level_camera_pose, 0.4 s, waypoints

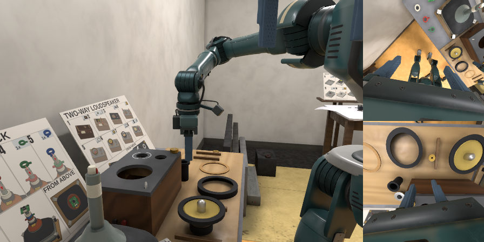R 18 268 719, 0 100 -1, -1 -1 -100, 40. L 131 -27 285, 0 100 0, -38 0 93, 110. Base. Camera 417, 0 23 97, 100 1 0
R505567430500600499499499400040 L533493321500600500462500593110 B500500500

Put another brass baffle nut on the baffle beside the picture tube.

R512578422501600499573499431040
